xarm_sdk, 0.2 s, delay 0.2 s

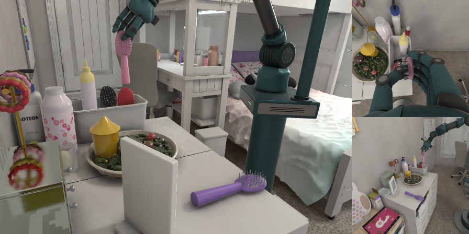R 696 334 358, 58 20 -79, 47 -87 13, 6, tips 0 -13 143, 35 5 144, 12 11 147, -12 12 147, -35 9 145. Camera 471 1233 384, 3 -94 -35, -100 -4 3
arm.set_servo_cartesian([696.5, 334.1, 358.1, 170.7, -37.2, 34.3])
arm.set_gripper_position(39)
arm.move_thumb(0.0, -12.6, 143.4)
arm.move_index(34.5, 4.9, 144.3)
arm.move_middle(11.5, 11.4, 146.9)
arm.move_ring(-11.5, 11.5, 146.8)
arm.move_little(-34.5, 8.8, 144.8)

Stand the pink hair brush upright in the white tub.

arm.set_servo_cartesian([696.0, 335.9, 337.7, 169.0, -37.3, 35.3])
arm.set_gripper_position(0)
arm.move_thumb(0.0, -1.5, 138.4)
arm.move_index(34.5, 4.8, 144.3)
arm.move_middle(11.5, 1.5, 143.0)
arm.move_ring(-11.5, 0.7, 142.1)
arm.move_little(-34.5, 7.5, 143.8)
